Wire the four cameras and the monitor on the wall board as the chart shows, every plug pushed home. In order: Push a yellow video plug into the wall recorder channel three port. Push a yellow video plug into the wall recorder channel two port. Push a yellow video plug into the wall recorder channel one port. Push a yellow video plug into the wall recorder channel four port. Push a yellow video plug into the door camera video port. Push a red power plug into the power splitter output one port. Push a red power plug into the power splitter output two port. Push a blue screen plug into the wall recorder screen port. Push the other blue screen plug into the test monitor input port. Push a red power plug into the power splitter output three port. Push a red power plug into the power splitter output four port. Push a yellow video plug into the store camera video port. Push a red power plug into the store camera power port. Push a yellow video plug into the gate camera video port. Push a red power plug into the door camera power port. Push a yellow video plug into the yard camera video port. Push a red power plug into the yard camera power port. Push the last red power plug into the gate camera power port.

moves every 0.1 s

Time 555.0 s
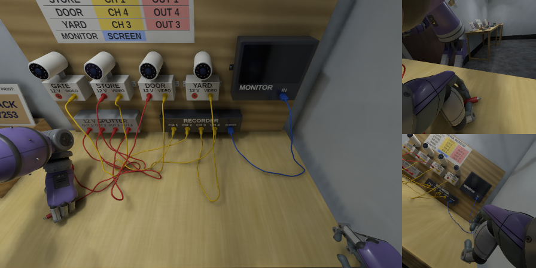C543 R572607278494582557492443582012t517528607i517567608m506543574r490540566e577562160 L389629301469591472432500574000t518465605i520444607m506457571r490460563e394550274 E500543

Lt500496499i499504499m500500497r500500497
Lm500500497
Lt500495498i500505497m500500497r500499497
Lt500494497i501506496m500500497
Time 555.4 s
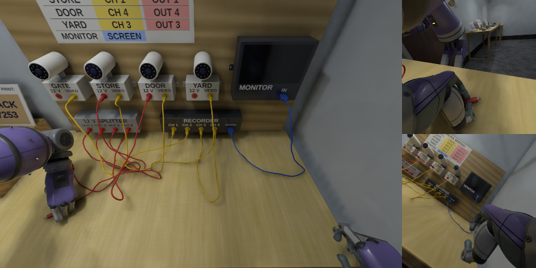C543 R572607278494582557492443582012t517528607i517567608m506543574r490540566e577562160 L389629301469591472432500574000t518466606i519444608m506457567r490459560e394550274 E500543

Lt501493497i502507496m500500497r500499497
L500498500t501494497i501506497m500500497r500499497
L500492500t501495498i501505498
L500487500t500496498m500499498r500499498
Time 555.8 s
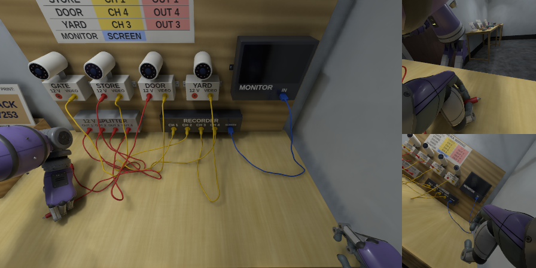C543 R572607278494582557492443582012t517528607i517567608m506543574r490540566e577562160 L389626301469591472432500574000t518466606i519444608m506457564r490458556e393549273 E500543

L500485500r500499499
L500488500m500499499
L500494500t501496498
hold
